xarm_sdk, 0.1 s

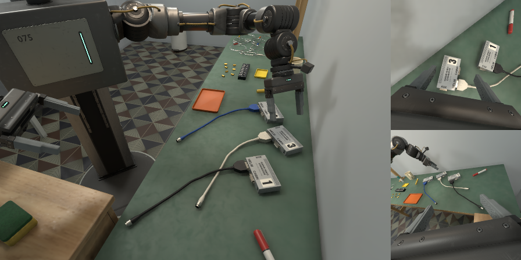R 447 -16 257, 34 82 -46, 91 -41 -7, 110. L 524 586 123, 50 -9 -86, -14 -99 3, 90. Camera 904 91 554, -69 31 -66, 44 90 -4
right.set_servo_cartesian([446.6, -16.0, 256.6, -170.8, -62.3, 57.4])
right.set_gripper_position(850)
left.set_servo_cartesian([524.0, 586.2, 123.3, 178.3, -30.7, -7.4])
left.set_gripper_position(696)

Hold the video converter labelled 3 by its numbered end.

right.set_servo_cartesian([446.4, -16.3, 256.8, -170.7, -62.4, 57.4])
left.set_servo_cartesian([545.7, 590.7, 89.4, 179.5, -27.2, -8.5])
